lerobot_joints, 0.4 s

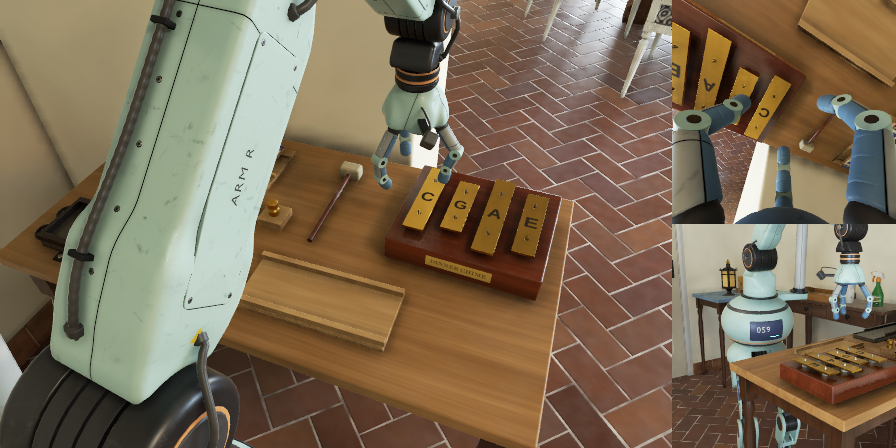R joints -15 30 92 -2 51 -92, 514 138 180, 2 0 -100, -31 95 0, 84, tips 0 -50 147, 43 25 146, -44 25 146. Torso joints 292. Base. Camera -37 -237 693, 51 51 -69, 67 -74 -5
{"j1.pos": -14.9, "j2.pos": 30.1, "j3.pos": 91.8, "j4.pos": -2.4, "j5.pos": 50.6, "j6.pos": -91.5, "grip.pos": 59, "thumb_x.pos": 0.0, "thumb_y.pos": -50.3, "thumb_z.pos": 146.7, "index_x.pos": 43.2, "index_y.pos": 25.1, "index_z.pos": 146.2, "middle_x.pos": -43.6, "middle_y.pos": 24.7, "middle_z.pos": 146.1, "t1.pos": 292.0, "forward.pos": 0.0, "left.pos": 0.0, "turn_left.pos": 0.0}

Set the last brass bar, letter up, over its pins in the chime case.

{"j1.pos": -15.0, "j2.pos": 26.5, "j3.pos": 96.4, "j4.pos": -2.4, "j5.pos": 50.2, "j6.pos": -91.4, "grip.pos": 60, "thumb_x.pos": 0.0, "thumb_y.pos": -50.0, "thumb_z.pos": 146.6, "index_x.pos": 43.7, "index_y.pos": 25.5, "index_z.pos": 146.2, "middle_x.pos": -44.1, "middle_y.pos": 24.9, "middle_z.pos": 146.1, "t1.pos": 291.9, "forward.pos": -0.1, "left.pos": 0.1, "turn_left.pos": 0.0}
